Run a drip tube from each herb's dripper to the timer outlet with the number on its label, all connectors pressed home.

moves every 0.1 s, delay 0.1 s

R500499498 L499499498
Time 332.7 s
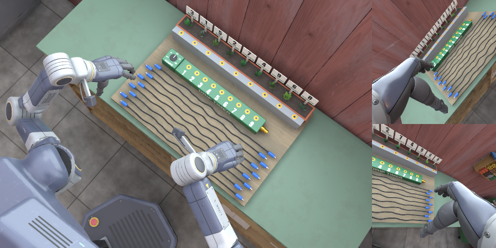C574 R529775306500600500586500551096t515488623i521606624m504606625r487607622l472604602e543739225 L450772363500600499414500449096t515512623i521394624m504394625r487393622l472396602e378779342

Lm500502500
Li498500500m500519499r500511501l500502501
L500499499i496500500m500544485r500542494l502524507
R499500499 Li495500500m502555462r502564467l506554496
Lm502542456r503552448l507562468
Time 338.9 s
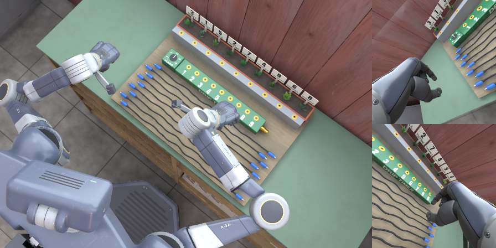C574 R536794339520597483564500577009t515529625i515564625m506544575r490540566l479539559e558748265 L439792390480597516436499423010t515471625i515436625m506457574r490460566l478461560e367784357

Rt500501500i500499500m500499500r500501500l500501500 Lt500499500i500501500m500499500r500500499l501500500
Rt500505499i500498499m500500499r500501499 Lt500495499i500502499m500500499r500500499l500500499
Rt500499501i500504501m500500502r500500501l500500502 Lt500493499i500504499m500500497r500500497l500500498
Rt500499500i500499500m500500501l500499501 Lt500501500i500499500m500500501r500500501l500500501
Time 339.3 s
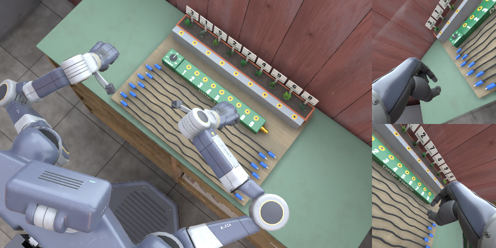C574 R536794339520597483564500577003t515533624i516559625m506543573r490540565l479540559e559748265 L439792389480597516436500423004t515468624i516441625m506456573r490460565l479461559e367784356

R500499498t500503499i500496499m500500499r500500499l500500499 L500499497t500499500i500501500m500500501r500499500l501500500
Rt500501500i500501500m499500500r500500501l501500500 Lt500504501i499495501m500500503r500500502l500500502
R500499498t500505499i500498499m500500499r500500499l501500499 Lt500498500i500501500m500500501
Rt500498501i500503501m500500501r500500501l500500501 Lt501494499i501505499m500500497r500500497l500499498
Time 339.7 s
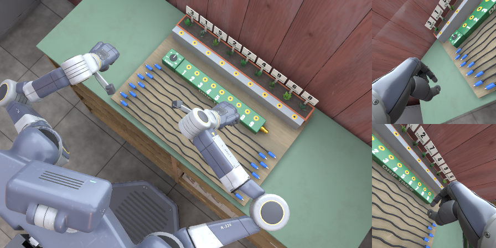C574 R536794338520597483564500577001t515534623i516556624m506543573r490540565l478539559e559748265 L439792389480597516436500423002t515466623i516442624m506457574r490460565l479461559e367784356

Rt500502500i500497500m500500499r500500499l500500499 Lr500500497l501499497
Rt501504499i501495499m500500497r500500497l500500497 L500500499t499503501i499496501m500500501r500500501l501500501
Rt500498501i499503501m500500501r500500501l500500501 L499505500502499499500m500500502r500500502l500500502
L497513502504498498500r500500502
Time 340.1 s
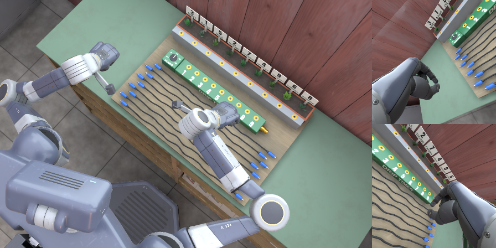C574 R536794338520597483564500577000t516536623i516555624m506544573r490540565l479539558e559748265 L439792389480597516436500423000t516462623i517445624m506457572r490460563l479460557e367784356

Rm500500502r500500502l500500502 L497521502505497498500m500500501r500500501l500500501
L499525500507497497500t500501500
L502524497510498495500
L506519493512500493500e498534461
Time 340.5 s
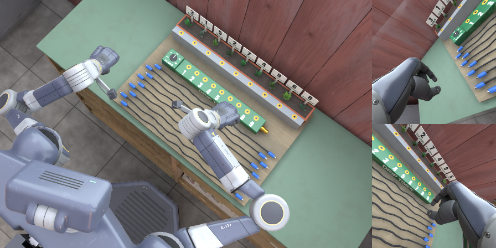C574 R536794338520597483564500577004t515533625i516560625m506544574r490540566l478539560e559748265 L438801391483596522440508421004t515467624i516439625m506457574r490460566l479461560e364793348

Re500496500 L511512490512501492500e503533461
L514504489511502491500e506527466
L514498490510502492500e507521472
L512495492509501494500e508516480
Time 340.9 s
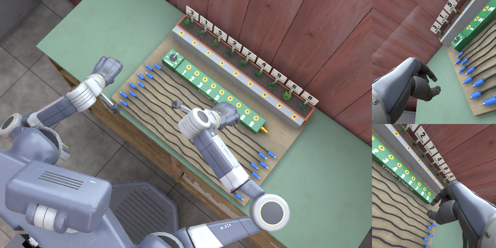C574 R536794338520597483564500577004t515533625i516560625m506544574r490540566l478539560e559747264 L443807388495592539441529424004t515467624i516439625m506457574r490460566l479461560e364806332

L508495494506501496500e505509488
Le502503496
hold
L499499499
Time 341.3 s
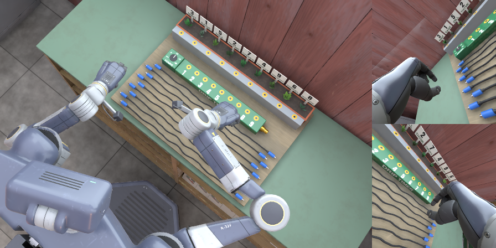C574 R536794338520597483564500577004t515533625i516560625m506544574r490540566l478539560e559747264 L447805386501588547442539428004t515467624i516439625m506457574r490460566l479461560e366811326

hold
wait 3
L499500499
hold
hold
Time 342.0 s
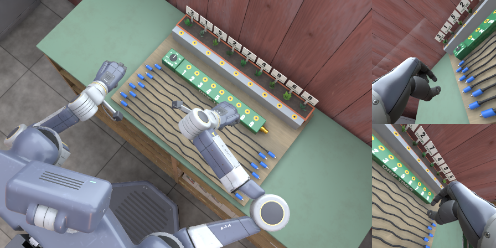C574 R536794338520597483564500577004t515533625i516560625m506544574r490540566l478539560e559747264 L447805386501588547442539428004t515467624i516439625m506457574r490460566l479461560e366810326

hold
Le510509492
Le520519484
Le526521481
Le528520481
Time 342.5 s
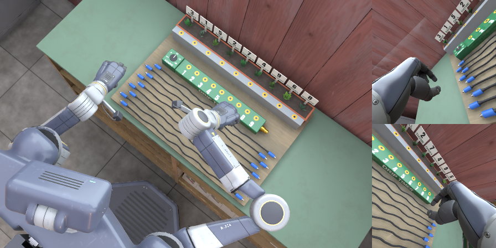C574 R536794338520597483564500577004t515533625i516560625m506544574r490540566l478539560e559747264 L447805386501588547442539428004t515467624i516439625m506457574r490460566l479461560e370814322

L499499499e529518481
Le529516481
Le530513481
Le531511482
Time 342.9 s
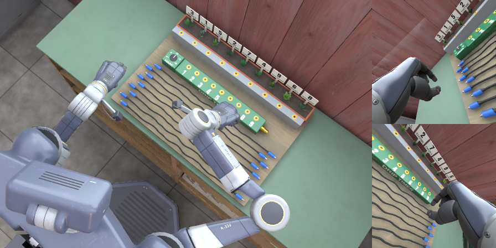C574 R536794338520597483564500577004t515533625i516560625m506544574r490540566l478539560e559747264 L447805386501588547442539428004t515467624i516439625m506457574r490460566l479461560e383823313

R500500498 L500500498e526508486
R503501497499500499500 L503500495499500499500e512503493
R506503496499500498500 L505499492498501497500e502500498
R509504494498500498500 L509500487497503496500e503501495
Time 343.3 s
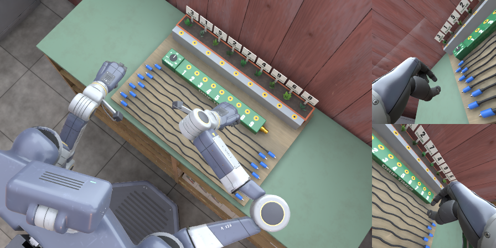C574 R537794338520596483564500577004t515533625i516560625m506544574r490540566l478539560e559747264 L448805385501589546442538428004t515467624i516439625m506457574r490460566l479461560e393826307

R513506492498499497500 L513501482496504494500e508503490
R517508490498500496500 L516500477495504493500e506502490
R519509488497500496500 L518500475494504493500e499500494
R520509489496500496500 L518502477494504493500e495499498
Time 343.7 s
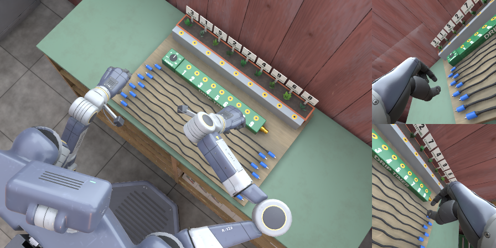C574 R543797335525595480563500577004t515533625i516560625m506544574r490540566l478539560e560747261 L453805378511591541442539429004t515467624i516439625m506457574r490460566l479461560e395827304

R520509489497500496500 L517502482495504495500e502501498
R519509489497500496500 L515503491496503499500e531504489
R519509489497500496500 L513506500497501504500e563504476
R517509490497500496500 L511507508499499508500e578498472
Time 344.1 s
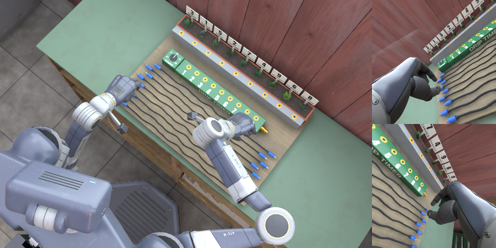C574 R552801330531592475563500577004t515533625i516560625m506544574r490540566l478539560e562748255 L461806371519593533440537429004t515467624i516439625m506457574r490460566l479461560e399827301

R515507491497500497500 L508506514501498510500e571491480
R514507492497500497500 L507506520501498511500
R516508491497500496500 L507508526502497514500
R517509490497500496500 L507509529502497516500
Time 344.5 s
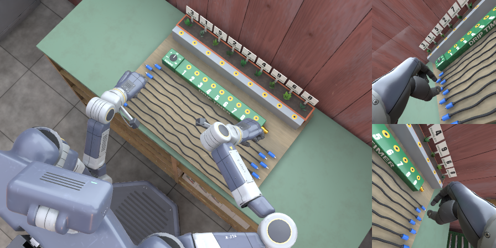C574 R560805326535589471563501577004t515533625i516560625m506544574r490540566l478539560e563748252 L466810377505594532437528427004t515467624i516439625m506457574r490460566l479461560e429824293

R517511491497500496500 L508509529502497517500
R515514493497499496500 L508509530503497517500
R512516495498499496500e500505499 L508510530503497516500
R509516496498500496500e500504502 L507510528502497515500
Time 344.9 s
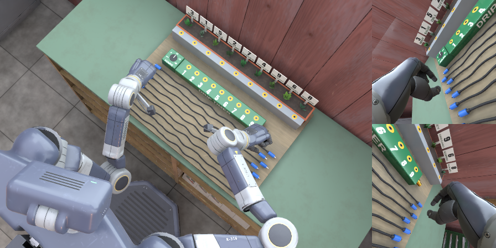C574 R568810322540585467563501578004t515533625i516560625m506544574r490540566l478539560e563750248 L468814390479591535435514425004t515467624i516439625m506457574r490460566l479461560e445818298

R507515498498500497500e499506504 L507509525502497514500
R505513499498500498500e500506503 L505507519502498511500
R503509499e500506503 L502505513502499507500
R501503500500500499500e500502502 L501501507502500504500
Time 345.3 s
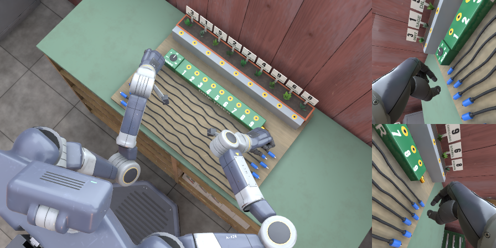C574 R572817321544582464563501578004t515533625i516560625m506544574r490540566l478539560e563752249 L471818401459584535437501423004t515467624i516439625m506457574r490460566l479461560e452814303

R499501499 L500501502
L499500500500500500500
hold
hold
